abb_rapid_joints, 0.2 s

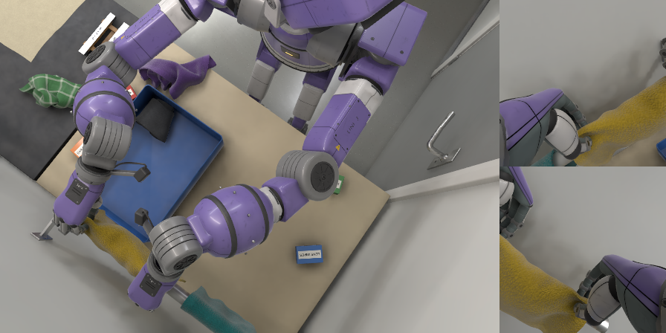R joints 89 32 -36 98 26 -94 40, 631 -205 404, 34 -6 -94, 92 -16 35, 9, tips 15 35 123, 21 58 124, 5 61 124, -13 61 121. L joints 115 -2 -55 43 49 -84 27, 671 -21 404, 0 0 -100, -99 17 0, 12, tips 16 -35 123, 21 -61 125, 4 -63 125, -12 -62 121. Torso joints 482. Base. Camera 498 108 1302, -13 -7 -99, -44 90 0
T_ROB_R: MoveAbsJ [88.9,31.9,-36.0,98.4,26.3,-94.4,40.0], vmax, fine, tool0;
T_ROB_R: g_MoveTo 9.5;
T_ROB_R: Set_thumb [15.4,34.9,122.5];
T_ROB_R: Set_index [21.0,57.7,124.2];
T_ROB_R: Set_middle [4.5,61.0,124.4];
T_ROB_R: Set_ring [-12.7,61.3,120.9];
T_ROB_L: MoveAbsJ [114.8,-1.6,-55.1,42.7,48.5,-84.2,27.2], vmax, fine, tool0;
T_ROB_L: g_MoveTo 12.4;
T_ROB_L: Set_thumb [15.8,-34.6,122.6];
T_ROB_L: Set_index [20.7,-61.2,124.9];
T_ROB_L: Set_middle [4.0,-62.7,125.2];
T_ROB_L: Set_ring [-12.1,-62.1,121.2];
Set_torso [482.0];
Set_base [0.0,0.0,0.0];

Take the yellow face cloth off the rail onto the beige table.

T_ROB_R: MoveAbsJ [89.1,31.9,-36.0,98.4,26.4,-94.7,39.9], vmax, fine, tool0;
T_ROB_R: g_MoveTo 0.0;
T_ROB_R: Set_thumb [16.4,39.9,121.5];
T_ROB_R: Set_index [21.0,53.7,123.2];
T_ROB_R: Set_middle [4.5,59.1,124.4];
T_ROB_R: Set_ring [-12.6,61.7,121.5];
T_ROB_L: MoveAbsJ [115.0,-1.7,-55.1,42.5,48.6,-84.4,27.1], vmax, fine, tool0;
T_ROB_L: g_MoveTo 0.2;
T_ROB_L: Set_thumb [15.8,-39.7,121.5];
T_ROB_L: Set_index [20.7,-55.2,123.9];
T_ROB_L: Set_middle [4.0,-58.7,124.2];
T_ROB_L: Set_ring [-12.9,-62.0,121.3];
Set_base [0.0,-0.1,0.0];
